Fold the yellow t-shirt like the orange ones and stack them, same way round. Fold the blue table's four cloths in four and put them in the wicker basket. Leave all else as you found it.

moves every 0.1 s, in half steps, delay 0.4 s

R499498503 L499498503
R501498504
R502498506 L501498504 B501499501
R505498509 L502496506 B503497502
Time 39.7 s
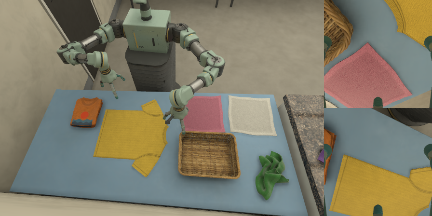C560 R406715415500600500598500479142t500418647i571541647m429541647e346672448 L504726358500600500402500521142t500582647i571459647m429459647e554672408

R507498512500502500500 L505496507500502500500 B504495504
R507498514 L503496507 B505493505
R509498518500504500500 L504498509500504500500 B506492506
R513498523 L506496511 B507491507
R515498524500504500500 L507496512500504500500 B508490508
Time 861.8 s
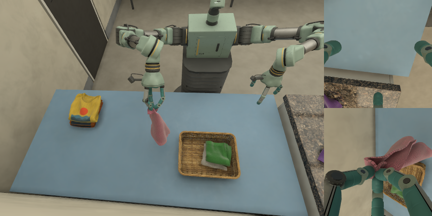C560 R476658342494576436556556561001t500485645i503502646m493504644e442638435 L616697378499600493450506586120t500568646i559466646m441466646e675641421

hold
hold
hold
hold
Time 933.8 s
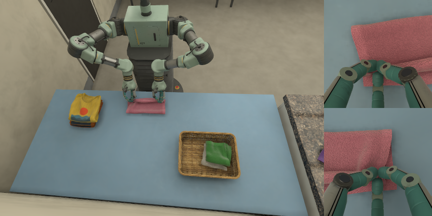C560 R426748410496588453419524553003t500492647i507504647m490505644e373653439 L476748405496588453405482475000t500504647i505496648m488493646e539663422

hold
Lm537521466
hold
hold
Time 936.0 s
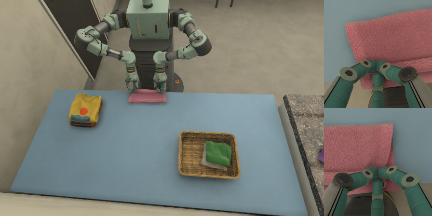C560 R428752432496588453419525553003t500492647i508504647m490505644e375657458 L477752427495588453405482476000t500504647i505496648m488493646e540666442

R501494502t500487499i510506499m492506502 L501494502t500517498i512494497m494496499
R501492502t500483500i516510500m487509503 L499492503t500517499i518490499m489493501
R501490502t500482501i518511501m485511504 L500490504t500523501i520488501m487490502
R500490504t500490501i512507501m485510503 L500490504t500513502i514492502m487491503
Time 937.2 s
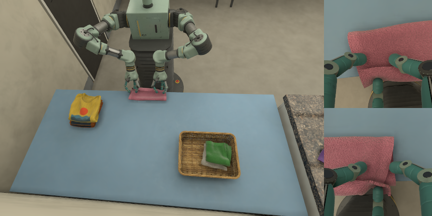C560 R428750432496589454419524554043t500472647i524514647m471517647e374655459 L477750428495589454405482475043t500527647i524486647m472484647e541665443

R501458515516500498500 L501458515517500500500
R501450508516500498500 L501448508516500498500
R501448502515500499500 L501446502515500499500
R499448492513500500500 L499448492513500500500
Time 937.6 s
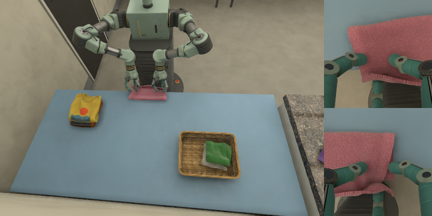C560 R428749435496592460419521555042t500473647i524513646m471517648e374654460 L478749431496591460405485474042t500527647i524486647m473483647e542663443

R500450483510500498500 L498452484511500500500
R499454475508500499500 L497454475508500499500
R498456471508500499500e500474513 L498456471508500499500
R498462471506500500500e505478509 L498460471
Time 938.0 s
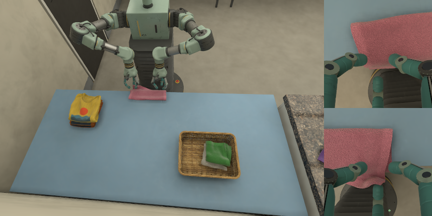C560 R428742437497595468419517557038t500473647i524513646m476514647e371649463 L478742432497595468404488473039t500527647i523486647m476486647e544659445

R496466474e505484507 L496466474504500500500
R500476483 L497476482502500499500
R499486492502500499500 L498486490502500499500
R499494498 L499494498
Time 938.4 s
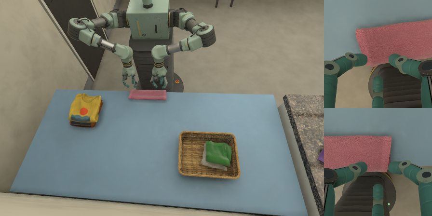C560 R428735433498596474419514558038t500473647i524513646m476514647e370645466 L478735429497596474404490472039t500527647i523486647m476486647e545655447

hold
hold
hold
hold
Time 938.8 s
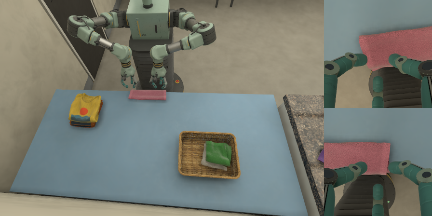C560 R428731430498597476419513558038t500473647i524513646m476514647e370642467 L477731425497597476404490472039t500527647i523486647m476486647e545652448

hold
hold
hold
hold
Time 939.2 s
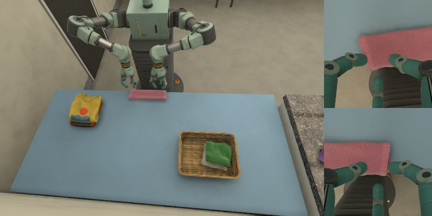C560 R428731430498597476419513558038t500473647i524513646m476514647e370642467 L477731425497597476404491472039t500527647i523486647m476486647e545652448

hold
hold
hold
hold
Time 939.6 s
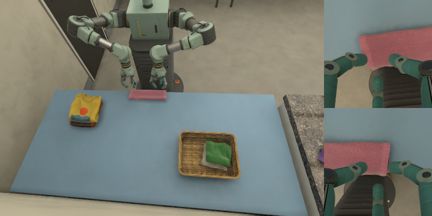C560 R428731430498597476419513558038t500473647i524513646m476514647e370642467 L477731425497597476404491472039t500527647i523486647m476486647e545652448

R505506496503500501500 L497506497502500499500
R507514489506498500500 L494516489506500500500
R512528481511498500500 L489530483510500498500
R512536476513498500500 L487538477515498499500
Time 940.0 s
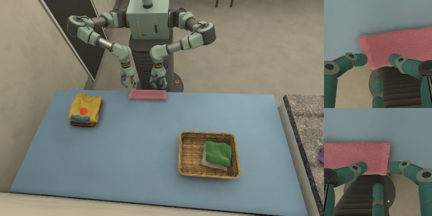C560 R428731430498597476419513558038t500473647i524513646m476514647e370642467 L477731425497597476404491472039t500527647i523486647m476486647e545652448

R514546475517498500500 L485546478516498498500
R512550476517498500500 L486550480519498499500
R510554481519498499500 L487554483519500499500
R510556486516498498500 L489554487519500499500
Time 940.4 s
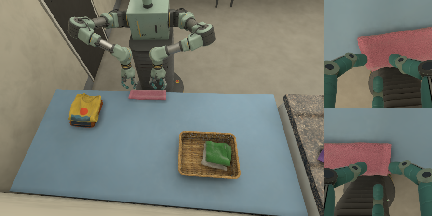C560 R429733428498598479419511558038t500473647i524513646m476514647e372644466 L476733424498598478404492472039t500527647i523486647m476486647e544654447

R507554489516500498500 L490554491516500498500
R505552492515500499500 L493552494515500499500
R502544495513500500500 L496546495510500498500
R502538499508500499500 L497538499508500499500
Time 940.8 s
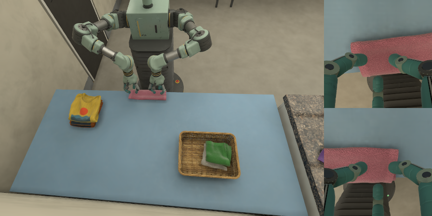C560 R431741424499599488419506558038t500473647i524513646m476514647e376651461 L474741420499599488405495470039t500527647i523486647m476486647e540660443

R501524502 L498524501506500500500
R501512502502500499500
R501502502 L501502502
hold
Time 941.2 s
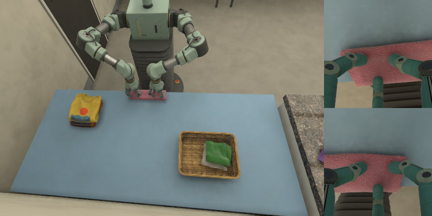C560 R432750423499600497418501558038t500473647i524513646m476514647e378658457 L473750419500600497405499470039t500527647i523486647m476486647e536667441

Rm500499500
hold
Li502500501
hold
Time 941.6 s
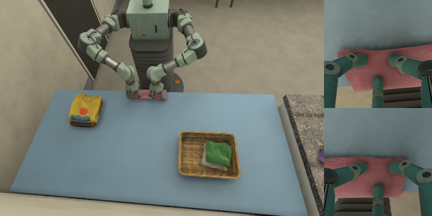C560 R432753423500600499418500558038t500473647i524513646m477514647e379661456 L473753419500600500405500470037t500527647i522486646m477486646e535670441

Rt500501500
hold
hold
Li503500501m500500501
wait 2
L501500502
Ri499500501
hold
Rm500499499 Lm500500499
Li503499500
Ri500501500
Rt500499500i500501499
hold
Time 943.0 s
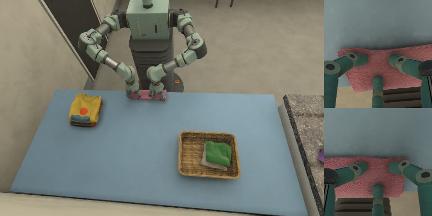C560 R432753423500600499418500558037t500473647i523513647m477513646e379661456 L473753419500600500405500470037t500527647i523487646m477487646e535670441

Rm499500501 Li502499501m499500501
hold
R500500500 L500500500
R499500496 L500500496
R498500490i501500500 L501500491
R498498484 L501500485i502499501
R499500479 L499500479m499500500
R499500475t500501500 L497500475
R498500473i501500501 L498500473
R498498471m501501500 L498500473
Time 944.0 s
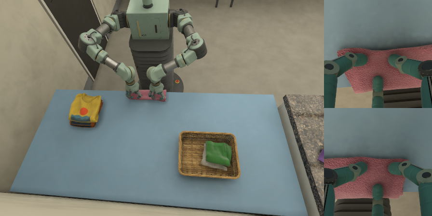C560 R432753422500600499418500558038t500473647i522514646m476513647e379661456 L473753418500600500405500470038t500527647i524487646m477487647e535670441

R496500474 L499500475
R497500475 L500500477
R497500480t500499500 L499500481
R498498484 L499500485
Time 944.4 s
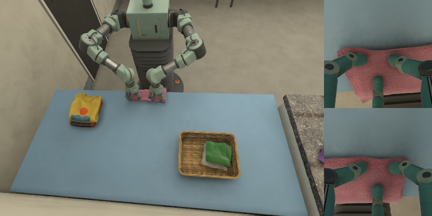C560 R431753418500600500418500558038t500474647i523514646m476513647e380662455 L472753414500600500405500470038t500527647i523487646m477487647e533670440

Rm500499500 L500500489m499499500
hold
R499500498 Lt500501500
R500500500
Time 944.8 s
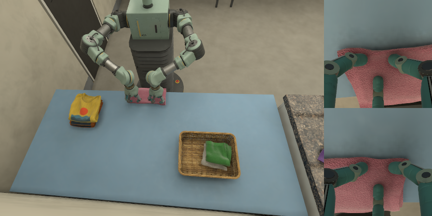C560 R431753414500600500418500558038t500474646i523514647m477514647e382663455 L472753410500600500405500470038t500527647i523487646m477487647e532671440

L501500502i502499502m500500501
hold
R501498502t500495500i505502500m497502500 L501498502t500506501i506496502m495497501
R499486503498500501500t500489500i510505499m491505500 L501488502496498500500t500512500i512493500m490494500
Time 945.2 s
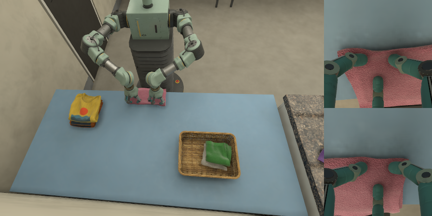C560 R431753413500600499418500558038t500473646i523514647m476514647e382663454 L472753409500600500405500470038t500527646i523487646m476486646e531671440

R500474504496500500500t500488500i511506499m490505500 L501474504494498500500t500513500i513492500m489493500
R497462510492500501500t500490500i510505500m490505500 L503462507490496502500t500511500i513493500m490494500
R497456514489500500500t500499500i502501500m496502500 L504456511488496502500t500503500i507496500m496498500
R497458520484502502500t500503500i498499500m501500500 L507458519484494502500t500498500i497502499m504502499
R495464527479502501500i497499500 L510464526479494501500t500485497i479512494m519511494
R494472536474500504500 L511472536475494503500t500497500i497502500m503502500
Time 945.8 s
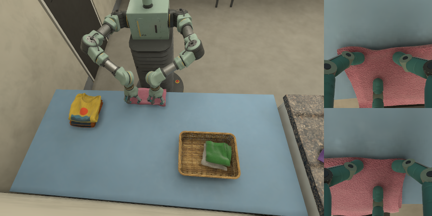C560 R431752413500600499418500558053t500464646i530517646m471517647e382662455 L472752409500600499405500470055t500536647i530482647m470482647e532670440

R494476547471500502500 L515476546471494502500t500493499i492505498m508505498
R494480558471500502500 L517480556469494503500t500505501i507496502m492496502
R497482565469500503500 L519482563469494503500t500503501
R496488568469500503500 L518488566470494505500
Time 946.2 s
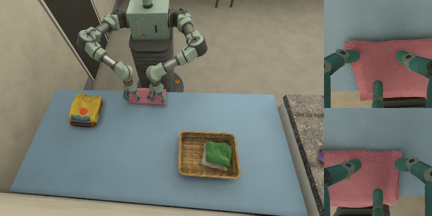C560 R430746415499600491419504558058t500464646i532518646m468518646e379657457 L473746411499600491406496467054t500536646i531482646m471483646e535665441

R497494567469500503500 L516494565470494505500m497498501
R497506567469500503500 L514506565470494505500
R497518567471500502500 L514516565470494505500
R499532565471500502500 L512530562472494504500
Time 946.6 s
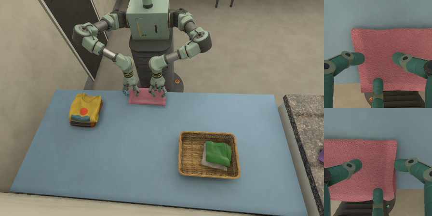C560 R429742422497597475418512557056t500464646i531518646m469518646e374651461 L475742418498597474407489465051t500534646i529483646m472484646e541661444

R502540557473500502500 L509538552474496505500
R502544540478500500500e540540470 L503542537478496504500
R502544523485500499500 L502542523484498504500
R502542510491500499500 L502540510e472524489
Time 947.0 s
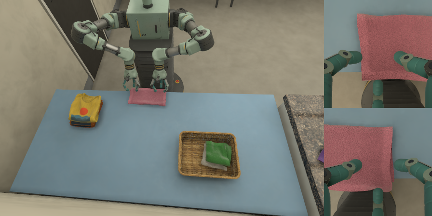C560 R429743432495591459418520554056t500464646i531518646m469518646e374648462 L478743427497591458408481465056t500536647i531482647m469482647e543660445

R500538504 L501536504e478514493
R501526502 L501524502
hold
hold
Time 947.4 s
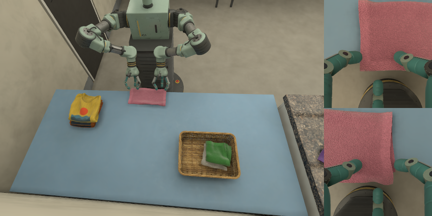C560 R429749439495585448418526551056t500464646i531518646m469518646e380654458 L479749434495585447410474466056t500536647i531482647m469482647e538665442

hold
hold
hold
L498498501
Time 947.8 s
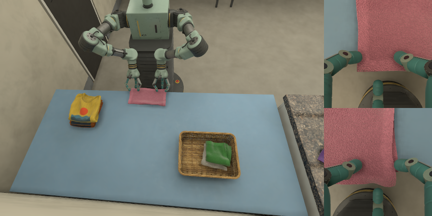C560 R429754439495584446418527550056t500464646i531518646m469518646e382659456 L479754434495584446410473466056t500536647i531482647m469482647e535666441

hold
L498498501
L498498501
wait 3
Rt500505500i496498500m504498500 Lt500495500i496502500m504502500
hold
Rm504498500 Lt500495500i496503500m504502500
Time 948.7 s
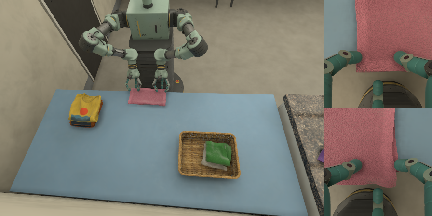C560 R429755439495584446418527550056t500464646i531518646m469518646e382659455 L479754434495584446410473466056t500536647i531482647m469482647e535666441

Rt500505500i496498500m504498500 Lt500495500i496503500m504503500
Rm504498500 Lt500495500i496503500m504503500
Rt500505500i497498500m504497500 Lt500495500i496502500m504502500
Rt500505500i497498500m504497500 Lt500495500i496502500m504502500
Rt500505500i497498500m504497500 Lt500495500i496502500m504502500
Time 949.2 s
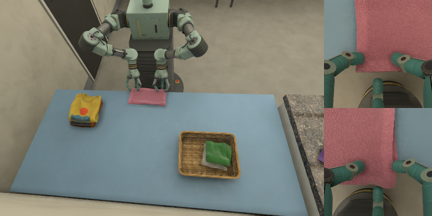C560 R429755439495584446418527550047t500469646i528516646m472516646e382659455 L479754434495584446410473466047t500531647i527484647m473484647e535666441

Rt500505500i497498500m504498500 Lt500495500i496502500m504502500
Rt500505500i496498500m504498500 Lt500495500i496502500m504502500
Rt500505500m504498500 Lt500495500i496502500m504502500
Rt500505500i496498500m504498500 Lt500495500i496502500m504503500
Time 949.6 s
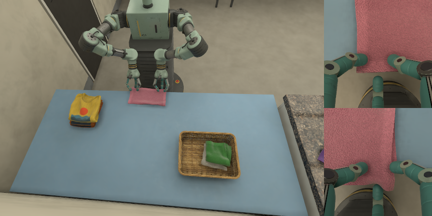C560 R429755439495584446418527550037t500474647i524514646m477513647e382659455 L479754434495584446410473466035t500524647i523487647m477487647e535666441

Rt500506500i496498500m504498500 Lt500494500i496503500m504503500
Rt500506499i496498500m504497500 Lt500494500i495503500m504503500
Rt500506499i496498500m504497500 Lt500494500i495503500m505502500
Rt500506499i496498500m504497500 Lt500494500i495503500m505502500
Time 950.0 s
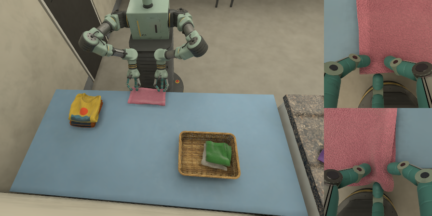C560 R429755439495584446418527550028t500479647i521512646m481511647e382659455 L479754434495584446410473466025t500519647i519489647m481489647e535666441

Rt500506500i496498500m505497500 Lt500494500i495503500m505502500
Rt500506500i496497500m505497500 Lt500493499i495503500m505503500
Rt500504499i496497500m505497500 Lt500493499i494503500m505503500
Rt500501499i495497500m506497500 Lt500492499i494503499m505503500
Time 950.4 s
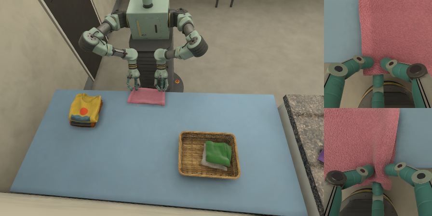C560 R429754439495584446418527550018t500484647i517510646m486508647e382659455 L479754434495584446410473466013t500512647i514492647m486492647e535666441

R498500501i495497499m506496499 Lt500497498i493504499m506504499
Ri494496500m507496499 Li492504499m507504499
Ri494496499m508496498 Li492504498m503502498
Rt500503499i497499499m505498498 Lt500488495i488506493m512507493
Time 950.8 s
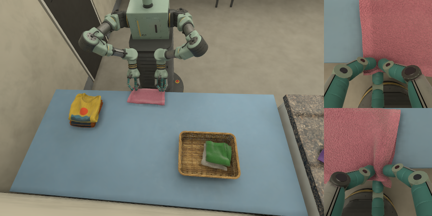C560 R429754439495584446418527550012t500487648i514509647m489506648e382658456 L479754434495584446410473466005t500509649i510494648m490494648e535666441

Rt500516493i482490489m520490487 Lt500475487i474514479m526515480
Rt500528484i468483475m533482472 Lt500466477i464520463m537521464
Rt500535475i460479462m541478458 Lt500466474i462522459m539523460
Rt500533476i461479463m540478459
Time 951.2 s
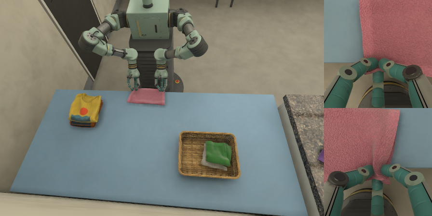C560 R429754439495584446418527550010t500485648i513506649m491504649e382658456 L479754434495584446410473466003t500509648i508496649m491495649e535666441

Ri462480464
hold
hold
R499498503m539478460 L500498500
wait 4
L500498500
hold
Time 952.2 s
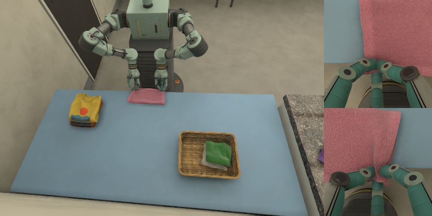C560 R429754439495584446418527550005t500489647i511505647m493503648e382658456 L479754434495584446410473466000t500505647i507495648m493493648e535666441

R498496501
L500498500
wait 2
L500498500
hold
L500496500
hold
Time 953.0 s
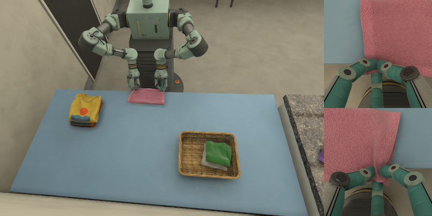C560 R429754439495584446418527550005t500489647i511505647m493503648e382658456 L479753433495584446410473466000t500505647i507495648m493493648e535666441

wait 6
R501490502 L501492502
R500482500502500499500 L500484500502500499500
R501470497504498500500 L501474497504500499500
R500464494 L500466494506500500500
R499458492506500500500 L499460492506500500500
R500456489506500500500 L498456490506500500500
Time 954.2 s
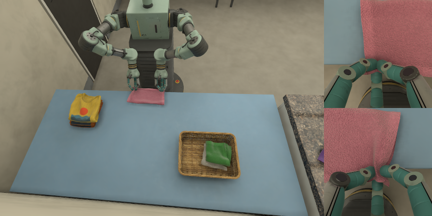C560 R429754439495584446418527550005t500489647i511505647m493503648e382658456 L479753433495584446410473466000t500505647i507495648m493493648e535666441

R499454485506500500500 L499456485506500500500
R498456484506500500500 L498456484506500500500
R497458480 L499458481
R499462479504500500500e487470518 L499462479504500499500
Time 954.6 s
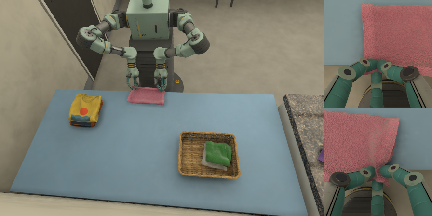C560 R429749438495585448418526550005t500489647i511505647m493503648e380654458 L478749432495585448410474465000t500505647i507496648m493493648e537662442

R499468481e490476514 L499468481504500499500
R498474484504500499500e494480513 L498472484
R498482490e495490508 L498482490
Re495496504
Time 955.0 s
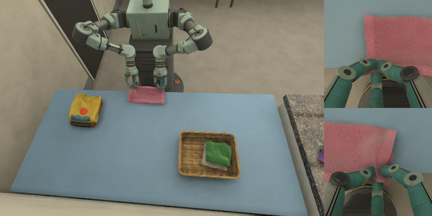C560 R429743435495587451418524552005t500489647i511505647m493503648e376648461 L478742429495587451410475464000t500505647i507496648m493493648e541657445

R500494500500500500500
L501496502
hold
hold
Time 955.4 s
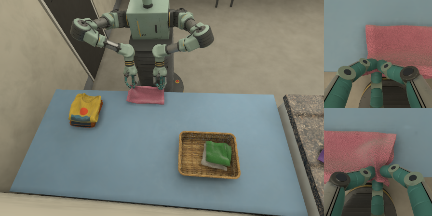C560 R429738432496588453418524552005t500489647i511505646m493503648e375644464 L478738427496588453410476464000t500505647i507496648m493493648e542654446

hold
R499498503
L503498501
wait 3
R500504504 L500504506
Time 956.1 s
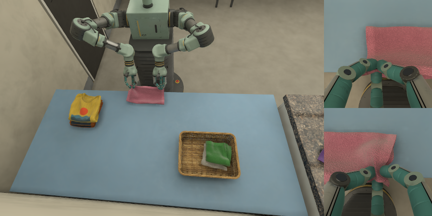C560 R429738432496588453418524552005t500489647i511505646m493503648e375644464 L478738426496588453410476464000t500505647i507496648m493493648e542654446

R501512508498500501500 L500510511
R500520513 L499518515498502501500
R501526515496500501500 L500524517
R501530515496500500500 L500530517496502501500e488520492
R502534516496500500500 L500532517
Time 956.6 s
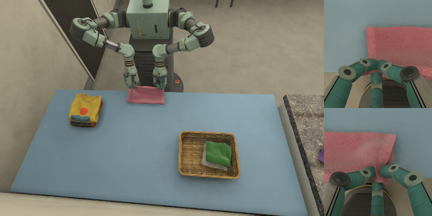C560 R428738432496588453418524552005t500489647i511505646m493503648e375644464 L478738426496588452410476464000t500505647i507496648m493493648e542654446

R500534517494500500500 L500534517494500500500
R500536517494500500500 L500536517494500500500
R500534513492500501500 L501536515492500501500
R500532513492500501500 L503534514494500500500
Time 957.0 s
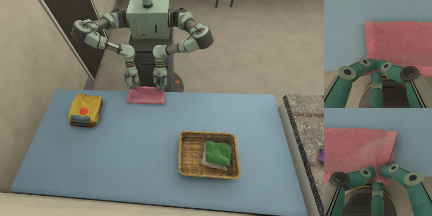C560 R429742434495587452418524552005t500489647i511505646m493503648e376647462 L478742428495587452410476465000t500505647i507496648m493493648e541657445

R502526510 L502528510494500500500
R502522510494500500500 L502522510494500500500
L500512506
L500506504
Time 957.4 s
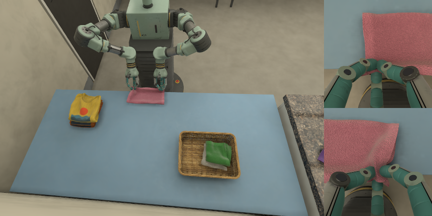C560 R429748436495586449418526551005t500489647i511505646m493503648e378652459 L478748430495586449410474466000t500505647i507496648m493493648e538661443

hold
hold
hold
Rt500531478i463480466m539479461
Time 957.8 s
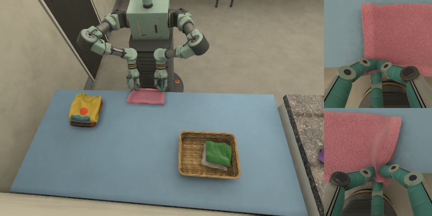C560 R429752437495584446418527550005t500489647i511505646m493503648e381657457 L478752432495584446410473467000t500505647i507496648m493493648e536664442

Rt500521486i473486478m528485475
R499498503t500499496i495499494m503499493
Rt500483500i513509500m484510499
Rt500481501i516511501m481512500
Rt500481502i518511502m479514501
Rt500493501i509505501m490507501
